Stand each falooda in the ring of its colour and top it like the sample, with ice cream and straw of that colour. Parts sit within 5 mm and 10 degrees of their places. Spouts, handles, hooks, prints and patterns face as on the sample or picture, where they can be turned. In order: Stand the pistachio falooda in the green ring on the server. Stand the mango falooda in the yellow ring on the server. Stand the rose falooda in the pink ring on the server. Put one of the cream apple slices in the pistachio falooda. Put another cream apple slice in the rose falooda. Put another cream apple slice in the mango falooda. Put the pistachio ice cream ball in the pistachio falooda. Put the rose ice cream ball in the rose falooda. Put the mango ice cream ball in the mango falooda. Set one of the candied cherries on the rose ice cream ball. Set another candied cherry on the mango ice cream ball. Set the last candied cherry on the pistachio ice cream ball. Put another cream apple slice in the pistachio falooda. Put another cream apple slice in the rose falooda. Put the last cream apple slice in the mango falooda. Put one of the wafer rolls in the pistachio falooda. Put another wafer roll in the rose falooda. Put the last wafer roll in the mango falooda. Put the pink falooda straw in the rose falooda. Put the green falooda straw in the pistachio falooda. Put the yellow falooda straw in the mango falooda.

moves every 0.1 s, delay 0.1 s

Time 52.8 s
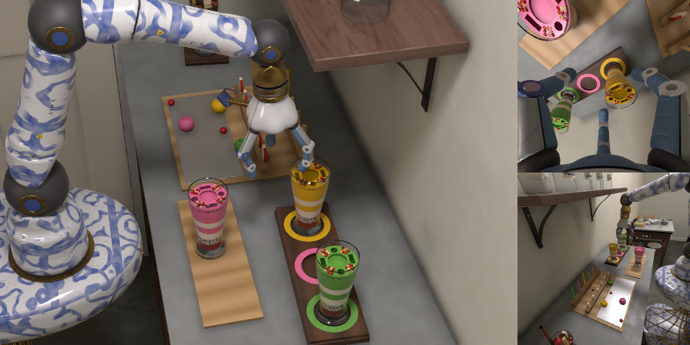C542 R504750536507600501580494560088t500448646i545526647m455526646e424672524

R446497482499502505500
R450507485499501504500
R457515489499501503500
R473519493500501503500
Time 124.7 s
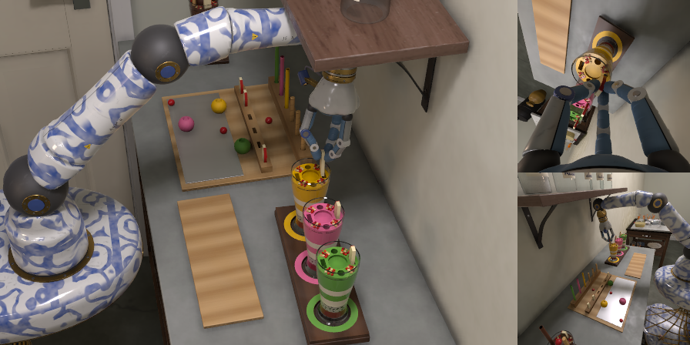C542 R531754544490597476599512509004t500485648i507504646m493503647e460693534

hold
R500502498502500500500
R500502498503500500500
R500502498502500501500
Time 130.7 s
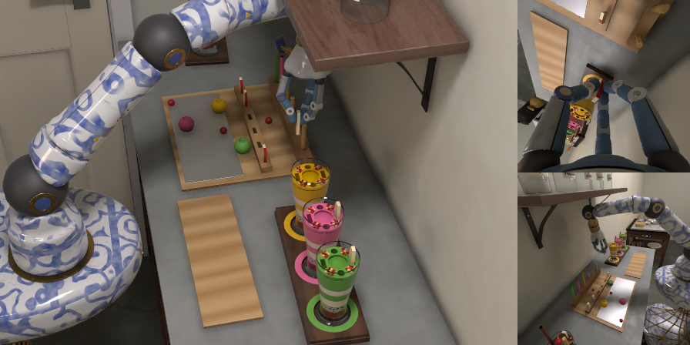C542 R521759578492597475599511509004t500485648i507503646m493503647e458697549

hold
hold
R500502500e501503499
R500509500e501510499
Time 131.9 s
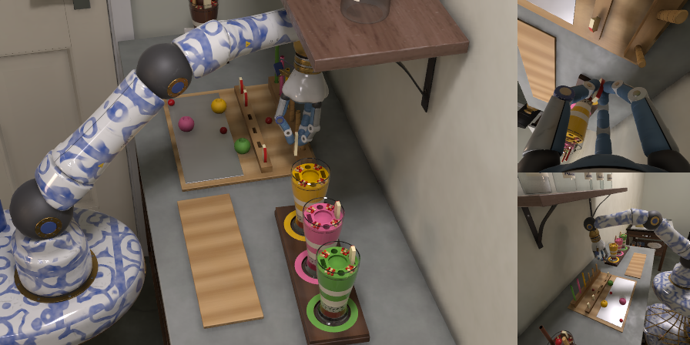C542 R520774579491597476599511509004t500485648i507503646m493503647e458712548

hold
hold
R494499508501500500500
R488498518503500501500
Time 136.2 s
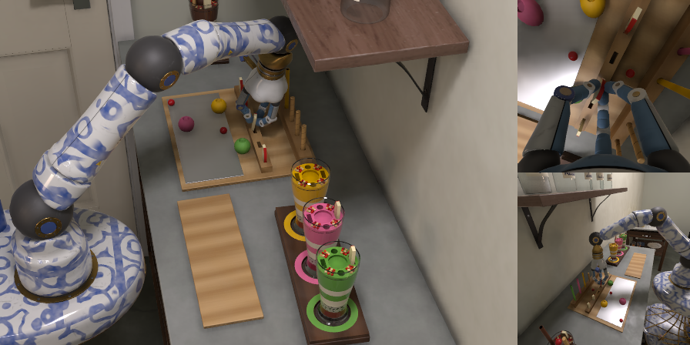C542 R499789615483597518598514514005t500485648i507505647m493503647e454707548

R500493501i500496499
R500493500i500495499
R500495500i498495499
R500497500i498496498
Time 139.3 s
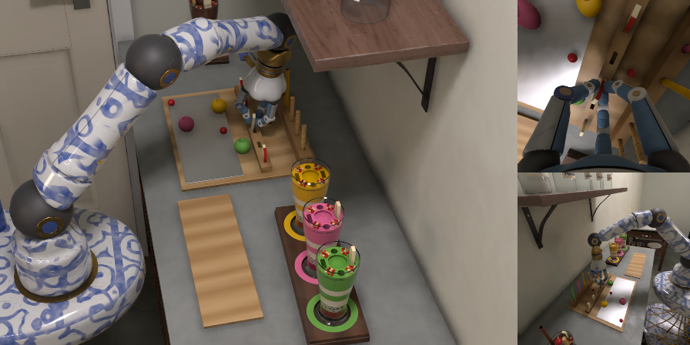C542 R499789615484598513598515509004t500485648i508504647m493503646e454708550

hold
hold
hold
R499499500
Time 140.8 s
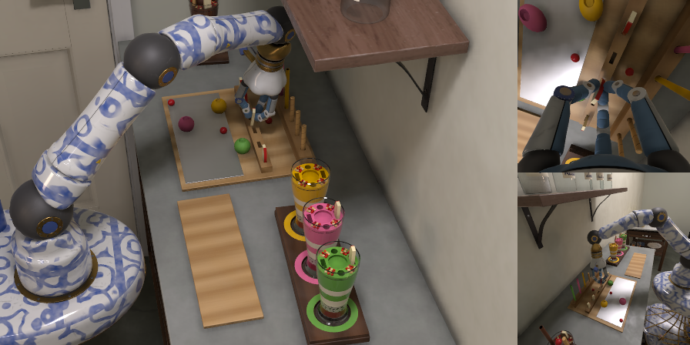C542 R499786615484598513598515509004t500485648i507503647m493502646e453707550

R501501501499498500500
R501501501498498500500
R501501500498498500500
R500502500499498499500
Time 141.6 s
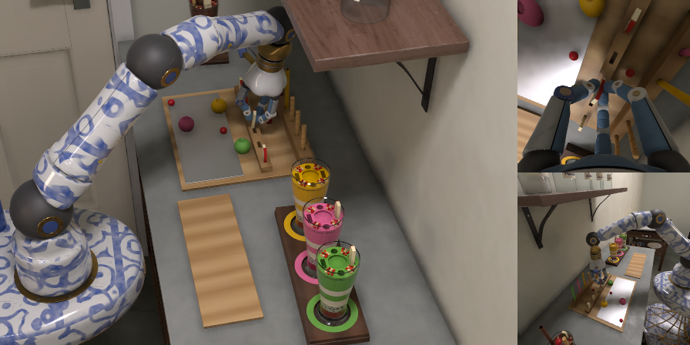C542 R499788615484598510598514513004t500485648i507503647m493502646e454709552

hold
hold
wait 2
R500503499
R499506498
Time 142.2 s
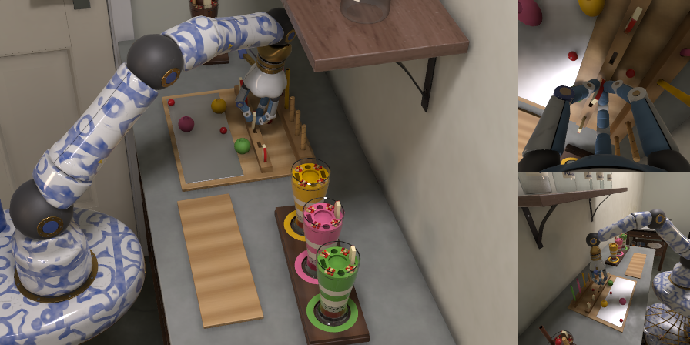C542 R499789615484598510598514513004t500485648i507503647m493502646e454709552

R500505498
R500504499
hold
hold
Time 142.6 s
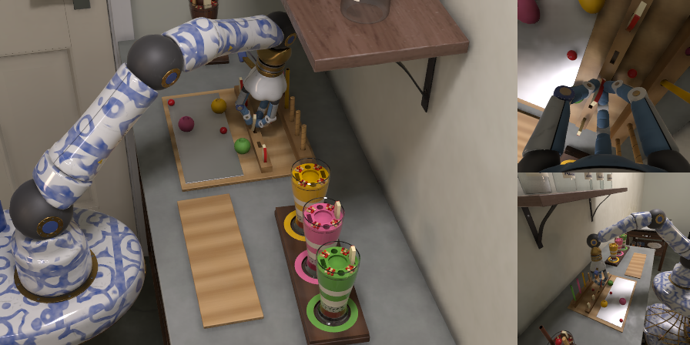C542 R499791615484598510598515513004t500485648i507503647m493502646e454709552

hold
R500501500
R500502500
hold
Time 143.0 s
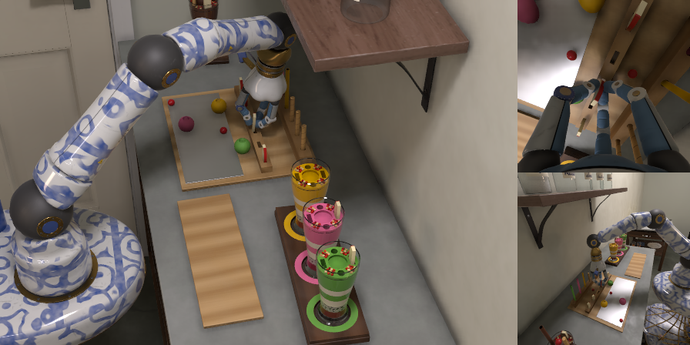C542 R499791615484598510598514513004t500485648i507503647m493502646e454709552

hold
Rt500497499i502501500m498501500
hold
hold
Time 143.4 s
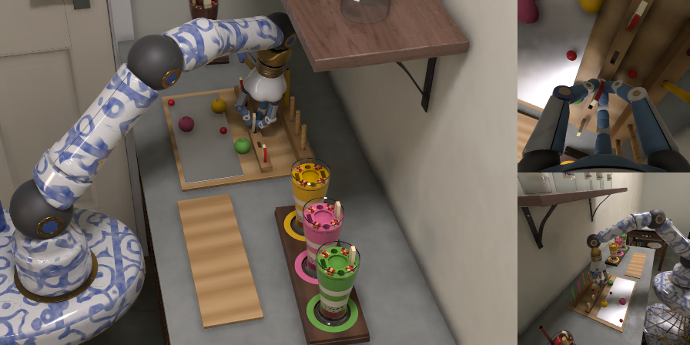C542 R499791615484598510598515513006t500483648i508504646m493503646e454709552

Rt500497500i502501500m498501500
Rt500497500i502501500m498501500
Rm498501500
Rt500497499m499502500
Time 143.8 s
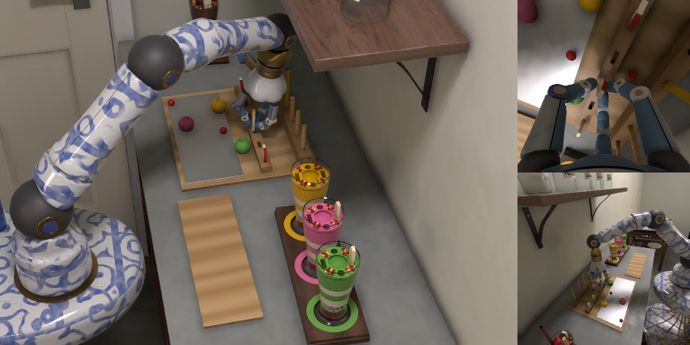C542 R499791615484598510598515513011t500480648i510505646m491504646e454709552

Ri500501500
hold
hold
Rm500500501
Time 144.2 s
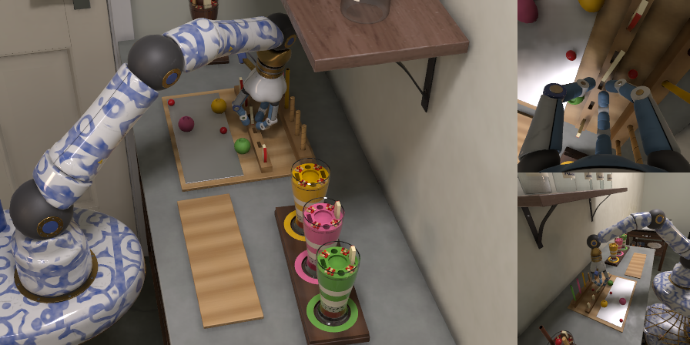C542 R499791615484598510598514513014t500477647i510506646m490505646e454709552

hold
hold
R500500500502500500500
R500501500504501499500
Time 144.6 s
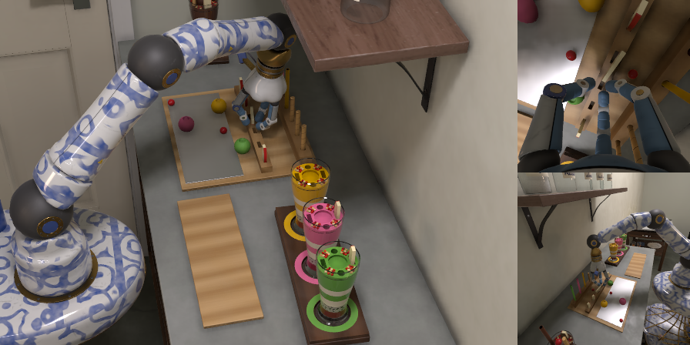C542 R499791615484598510598514513014t500477647i510506646m490506647e454709552

R499500500506501499500
R499500501506501499500
R500500500506502499500
R500500501507502498500
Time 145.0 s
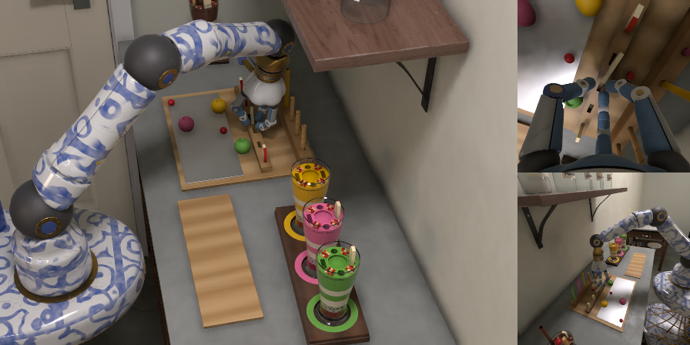C542 R499792615486597519599512512014t500477647i510506646m490506647e453707549

R500500500507501498500
R499501500506501499500
R500501501506501499500
R500500501507501499500
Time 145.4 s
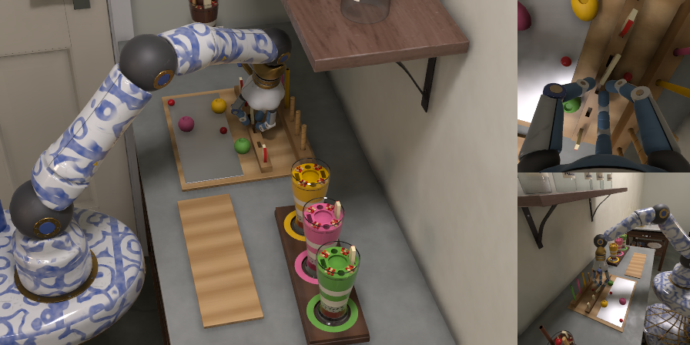C542 R499792616489595528599509511014t500477647i510506646m490506647e452704544

R500500500507501499500
R500500500506502499500
R499500501506502499500
R499501501507501498500
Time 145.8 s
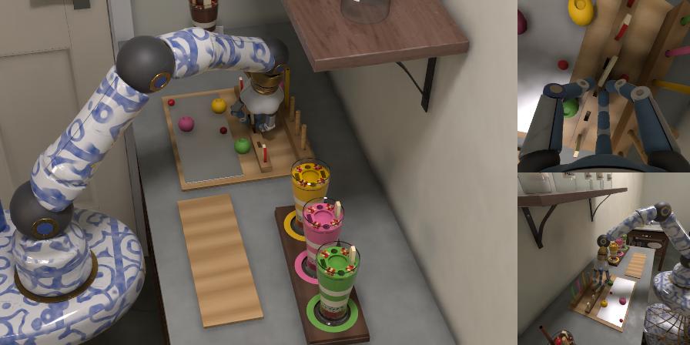C542 R499792617491592538599506510014t500477647i510506646m490506647e451703541

R500501500507501498500
R500500501507501499500
R500500501506501499500
R500501501506501499500
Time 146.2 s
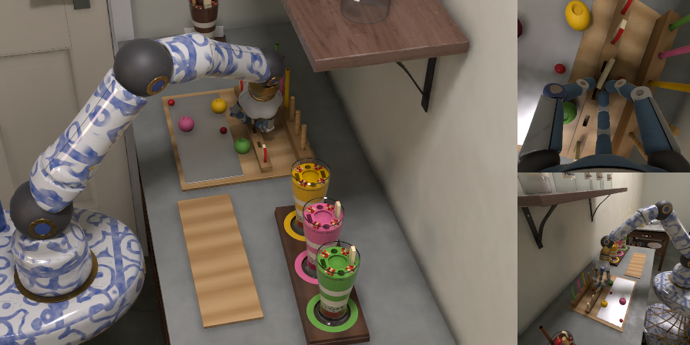C542 R499792617494588547600503509014t500477647i510506646m490506647e451701536

R500501501507501499500
R499501501507501499500
R500500500505501499500
R500500500504501499500
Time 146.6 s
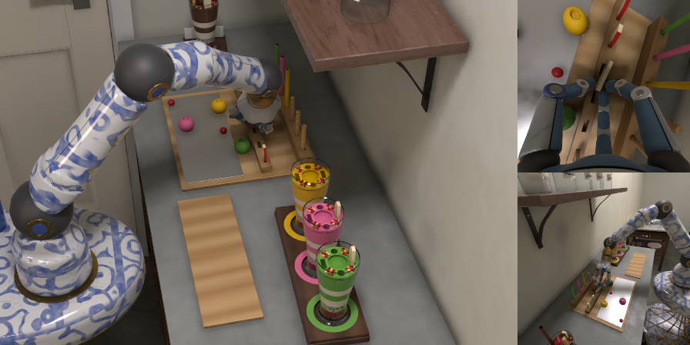C542 R499793618496583555600500507014t500477647i510506646m490506647e452701532

hold
R500500500502500500500e503502494
R500500500501500500500e503502495
hold
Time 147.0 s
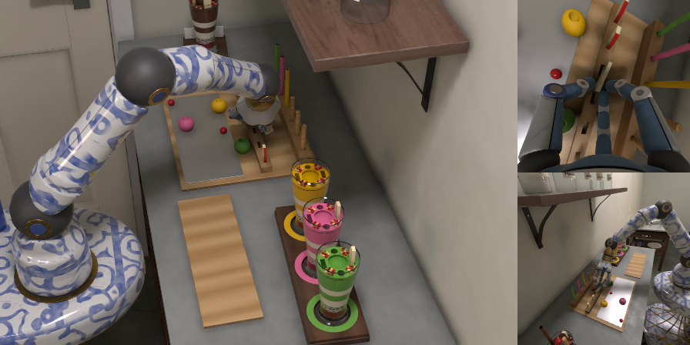C542 R499793618497581558600499506014t500477647i510506646m490506647e453701530

hold
R499501501
R498503501501500500500
hold
Rm499501500
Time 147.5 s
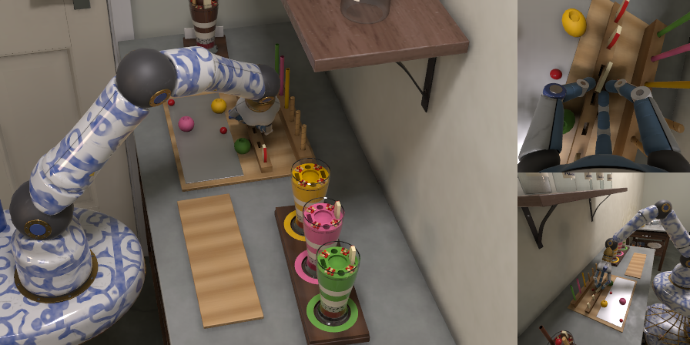C542 R499793618497581559600499506014t500477647i510506646m491505647e453702529

Rm498501500
Rm497500500
Rt500502501i498499500
Rt500503500m500499500
Rt500503500m502498500
Rt500503500
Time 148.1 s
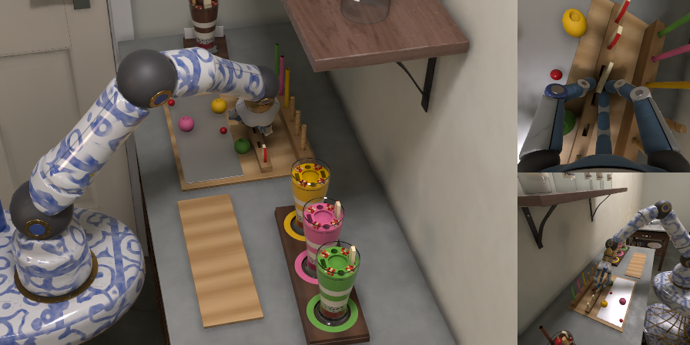C542 R499793618497581559600499506012t500479647i509505647m491506646e453702529

Rt500503500
Rt500503500m500500501
Rt500504500
Rt500504499
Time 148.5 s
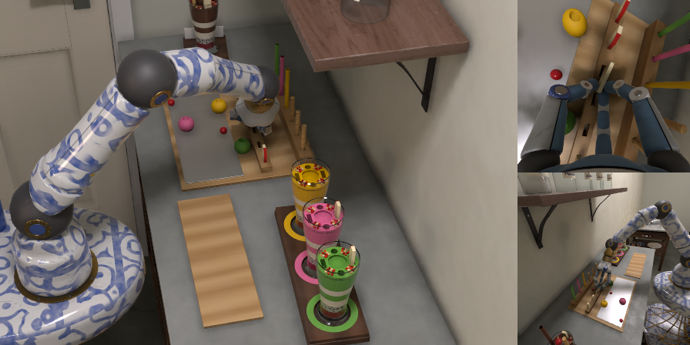C542 R499794618497581559600499506008t500483647i508505646m492504646e453702529

Rt500504499m499501500
Rt500504499
Rt500503500m498502500
Ri501499500m498501500
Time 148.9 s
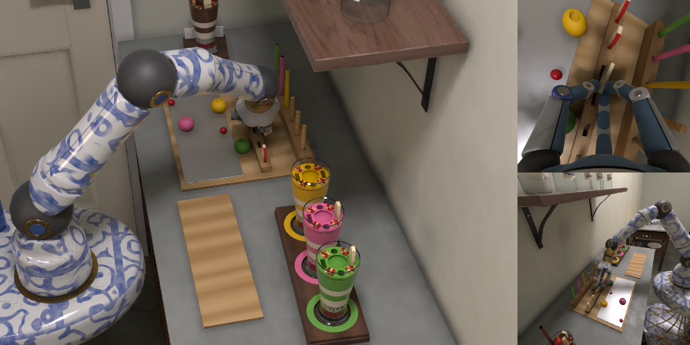C542 R499793618497581559600499506007t500486647i508505647m492505647e453702529

Ri501498500m498500500
R500499500m498499500
R500493500i501497500m499497500
R499485500
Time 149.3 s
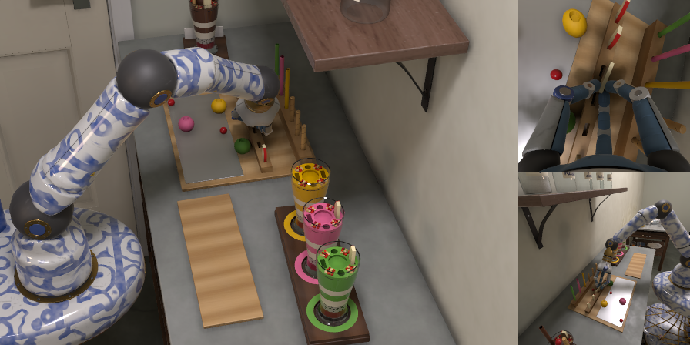C542 R499793618497581559600499506008t500486647i509505647m491506646e453702529

R498478501499501500500
R496471502498503500500
R488460503495509500500
R479452502491516500500
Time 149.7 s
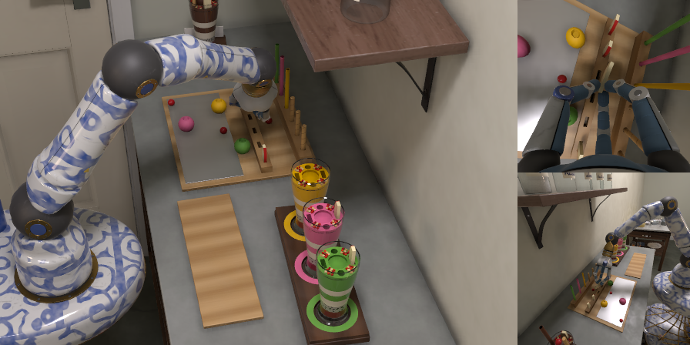C542 R498784619498582558600499504008t500486648i509504647m490505647e448698530

R473455498488522502500
R473464491486527503500
R477476483486529504500
R480486476486529506500
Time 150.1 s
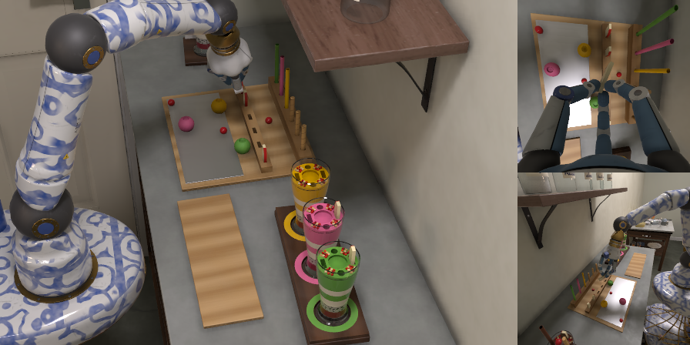C542 R486764616514591539595500468008t500486648i509504647m490505647e426688534

R485495471486529508500
R489501469487529509500
R492505467488529510500
R495508467489529512500
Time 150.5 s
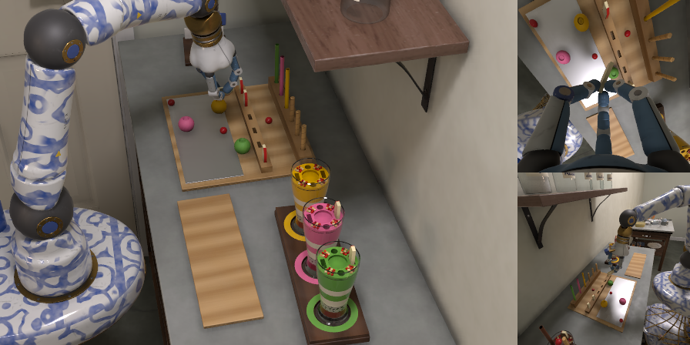C542 R480762603515598516572500431008t500486648i509504647m490505647e418686533

R498509466490529513500
R500509466492528514500
R502507466494528514500
R505506466495529515500
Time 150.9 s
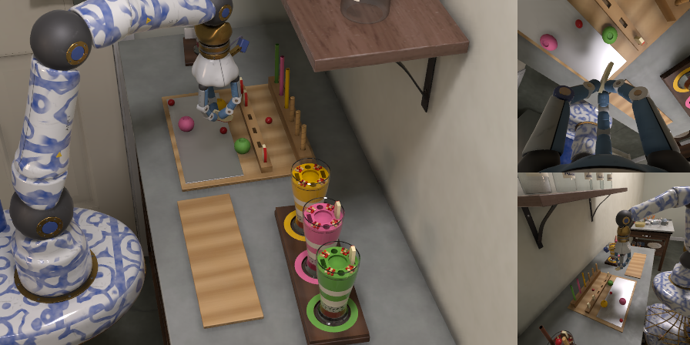C542 R479766588499600501536501407008t500486648i509504647m490505647e420686534

R509503466497529516500
R514498468498528515500
R520492473500528515500
R525487479502528515500
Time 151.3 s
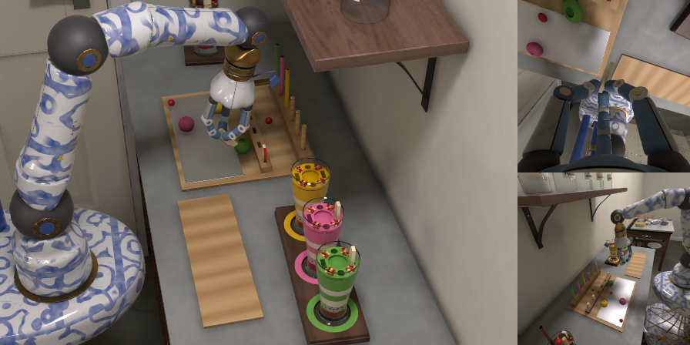C542 R483766573476597503492501400008t500486648i509504647m490505647e427688533

R527484484504528514500
R528482487505528514500
R528482487507528513500
R529483487509528512500
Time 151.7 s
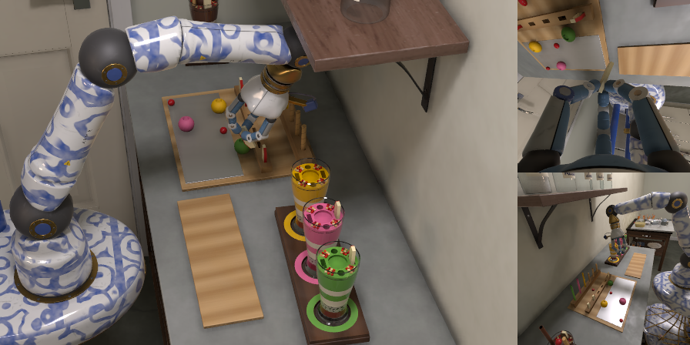C542 R493759568462591520455501411008t500486648i509504647m490505647e439693531

R528484485510528511500e519510482
R528486483511528510500
R528487479513529509500
R528488476514529508500
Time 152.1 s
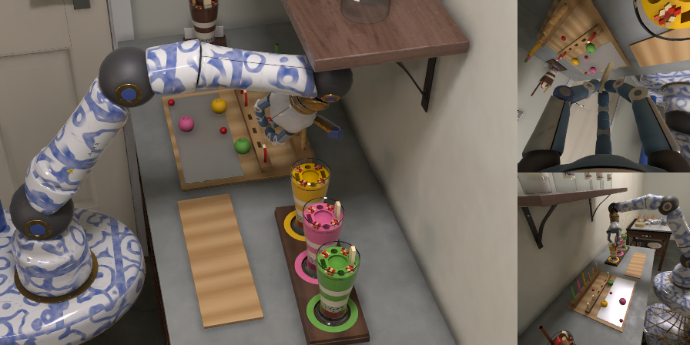C542 R505752562463579549422502438008t500485648i509504647m490505647e447697524

R532489469514528506500
R536491464513526504500
R534494464510519502500
R529497468506511501500
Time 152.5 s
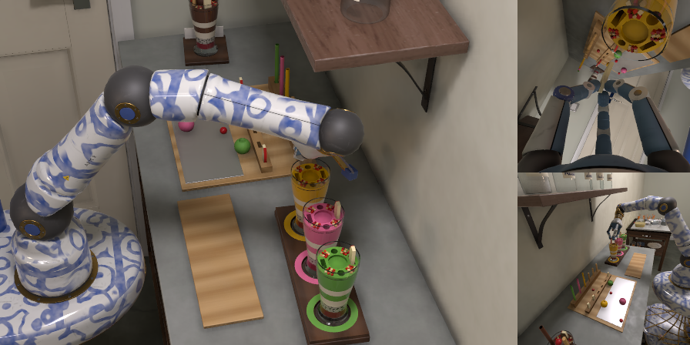C542 R521747547485562577402502479008t500485648i509504647m490505647e450700514

R519503479503505500500
R509508489501502500500
R503508496
R501506499
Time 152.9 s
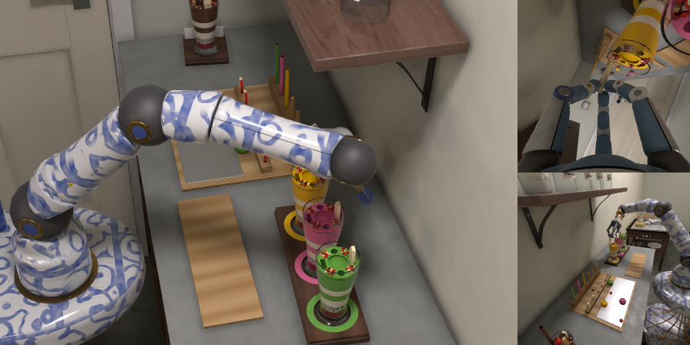C542 R528748539490559580401502486008t500485648i509504647m490505647e456705509

hold
hold
hold
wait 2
R500502500499502501500
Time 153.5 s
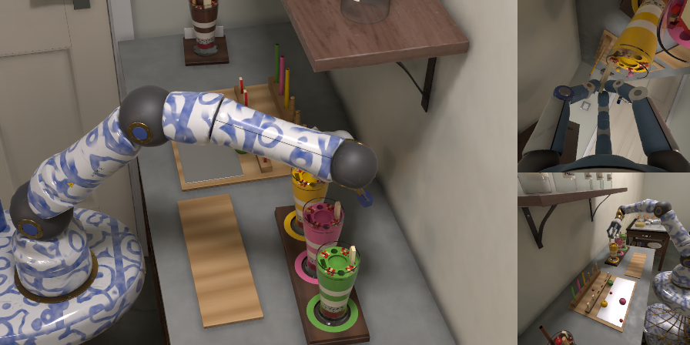C542 R529749539490559580401502486008t500485648i509504647m490505647e456705509

R500504501498503502500
R499506501499503503500
R499507501499502502500
R500506500499501501500
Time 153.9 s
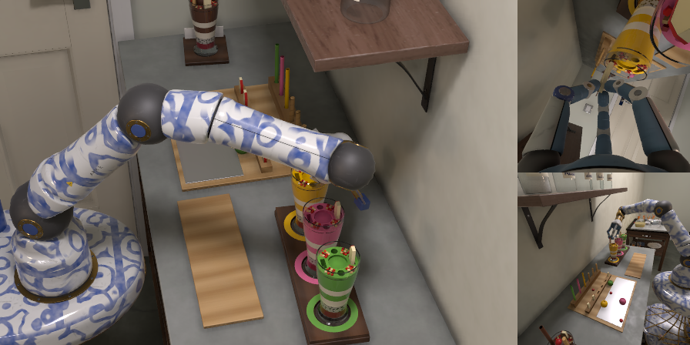C542 R528752539491560580401499490008t500485648i509504647m490505647e456704509

R500504500
hold
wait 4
R500501501
R500503501
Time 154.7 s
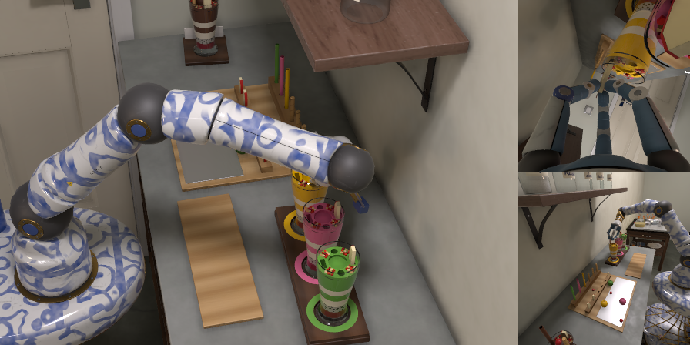C542 R528753539491560579400499490008t500485648i509504647m490505647e456704510

R500504501
R500504500
R500503500
R500502500
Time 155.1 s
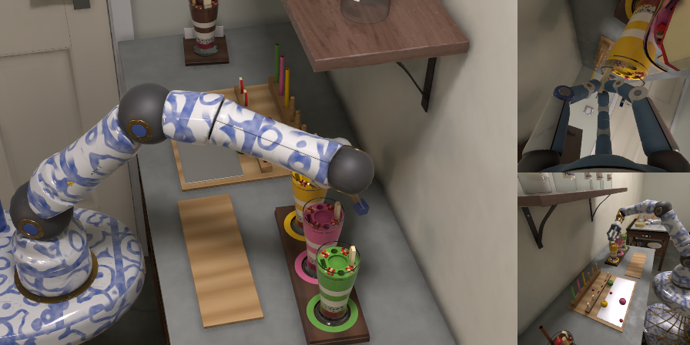C542 R529754540491560579400499490008t500485648i509504647m490505647e456705510

hold
hold
hold
R499502500
R499504499
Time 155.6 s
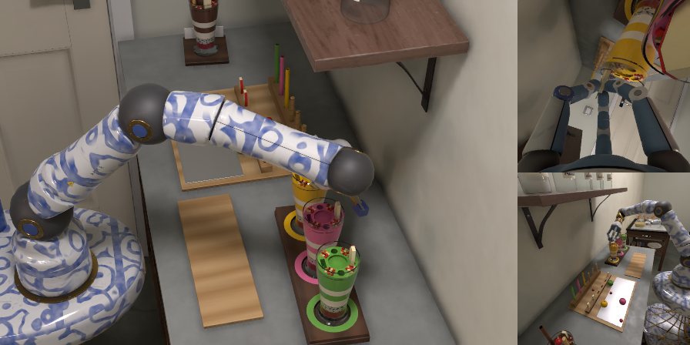C542 R529755540491560579400499490008t500485648i509504647m490505647e456705510

R500504499
R500504499
hold
hold
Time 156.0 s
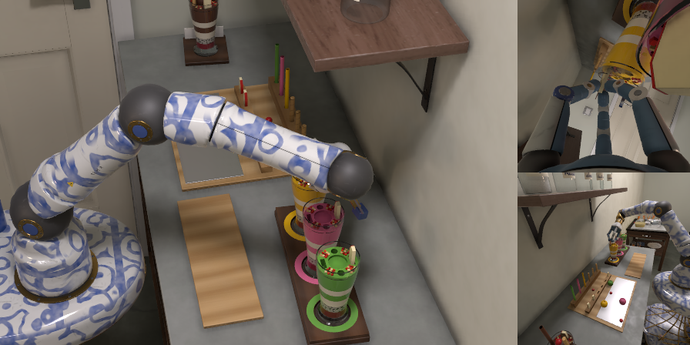C542 R528757539491560579400498490008t500485648i509504647m490505647e456705510

hold
Rt500497500i499500500m501500500
R500500500i499500500m501500500
Ri501500500m499500500
Rt500497500i501500500m499500500
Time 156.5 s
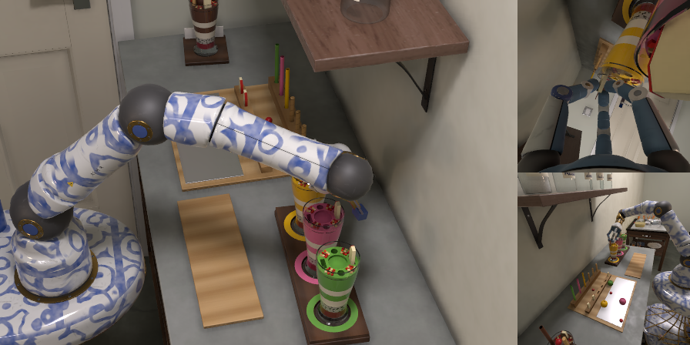C542 R528757539491560579400499490009t500483648i509504647m491505647e456705510

hold
Rt500497499i500501500
Rt500497499i500501500m500501500
hold
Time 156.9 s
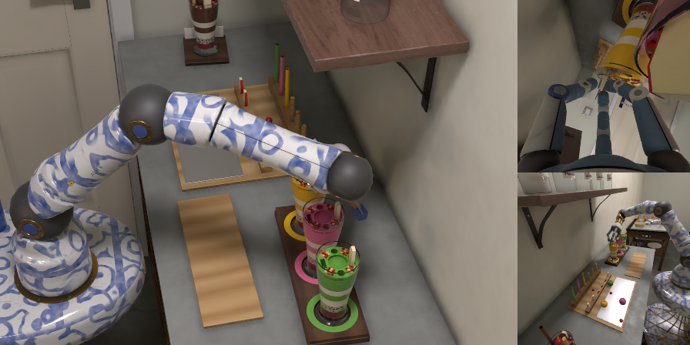C542 R528757539491560579400499490012t500480647i510505647m490505647e456705510

Rt500497500
hold
Rt500499500
hold
R500499500
R500494500
R499488500
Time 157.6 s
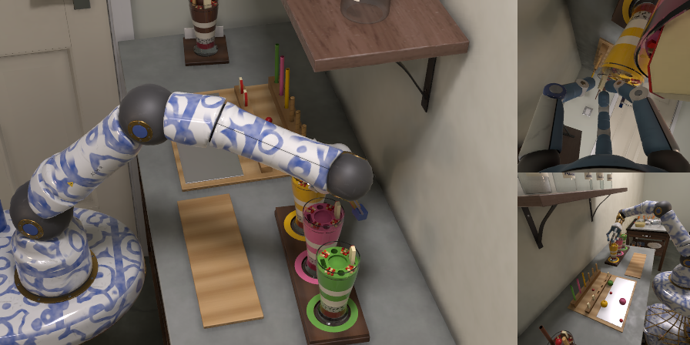C542 R528757539491560579400499490014t500477647i510505647m490506647e456705510

R499487500
R499489500
R499494500
hold
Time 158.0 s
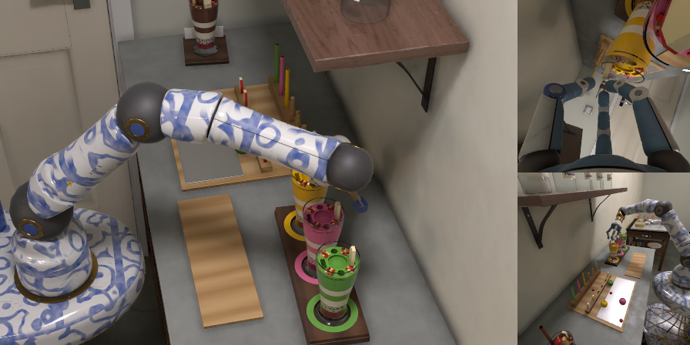C542 R528752539491560579400499490014t500477647i510505647m490506647e455704510

R500499500
hold
R500499500t500504500i507505500m493504500
R500496501t500498500i512507500m488507500
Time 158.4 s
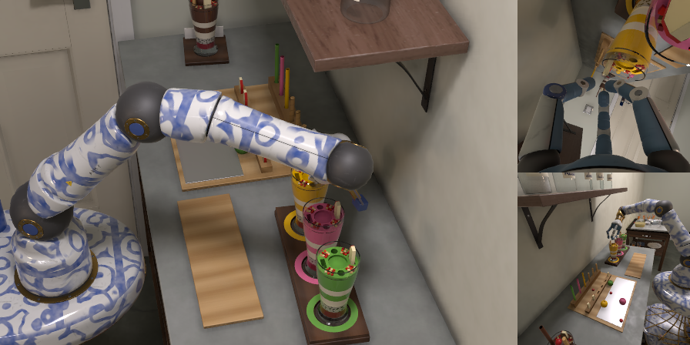C542 R528752539491560579400499490014t500477647i510505647m490506647e455704510

R498492503t500495500i514508500m486508500
R492492512499499500500
R487494522498496500500t500496500m495503500
R481496535493491499500
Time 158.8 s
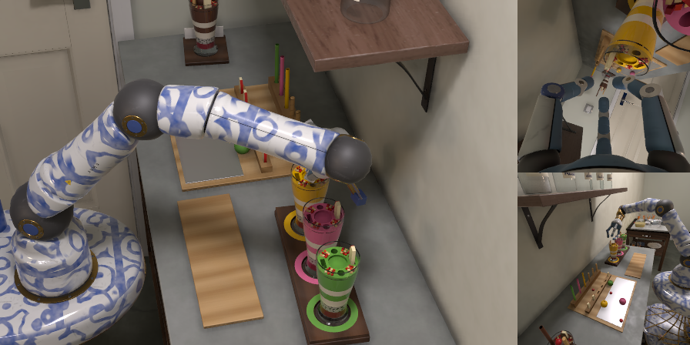C542 R527749542491561579401499490035t500474647i522512647m478513646e453702511

R476497544488485497500
R474498547485480496500
R476502545483478494500
R479508544482477492500
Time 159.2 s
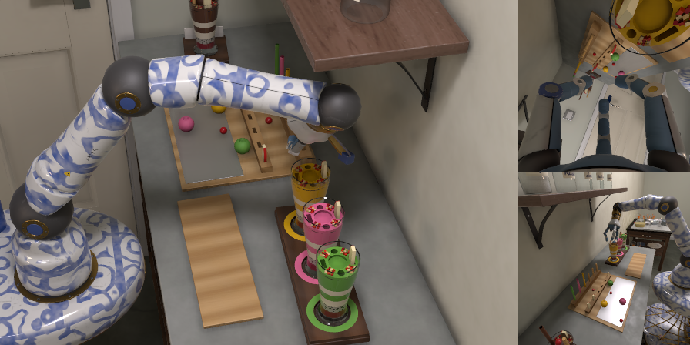C542 R517748559478573565405499470039t500472647i524514647m476514647e449698521

R480514544483477491500
R482523541484477489500
R482529537485476487500
R480531534487476486500
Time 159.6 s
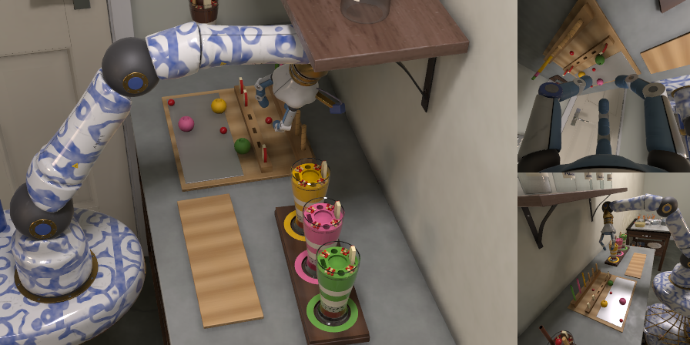C542 R508755577472589535421499439040t500472647i524514647m476514646e447698533

R478532532488477485500
R476533531489477484500
R476534530491478484500
R478537527493482486500
